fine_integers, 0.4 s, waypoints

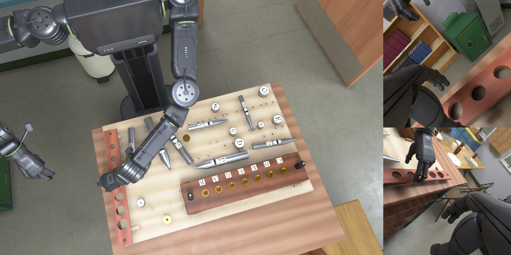R 430 -380 154, 0 0 -100, 91 42 0, 43, tips 13 11 105, 20 67 106, 5 67 105, -9 33 55, -18 33 50. L 512 -182 58, 0 0 -100, 7 100 0, 67, tips 12 1 105, 20 -79 105, 6 -79 105, -8 -33 56, -18 -33 50. Base. Camera 753 55 1133, -32 8 -94, 27 96 -1
42951,-38043,15404,-16878,-26467,60,4286,1251,1143,10452,1982,6656,10587,537,6723,10540,-852,3343,5523,-1803,3281,5025,51169,-18156,5809,-1035,-31372,32,6727,1238,80,10473,1979,-7914,10514,552,-7902,10491,-820,-3349,5573,-1803,-3312,5019,0,0,0

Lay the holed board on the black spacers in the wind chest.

42959,-38055,15398,-16877,-26467,56,4313,1263,1123,10452,1980,6671,10588,534,6729,10537,-857,3337,5511,-1729,3288,4961,51173,-18135,3447,-1042,-31381,37,6697,1243,71,10475,1972,-7868,10530,548,-7888,10533,-823,-3344,5570,-1787,-3313,5029,3,-4,0
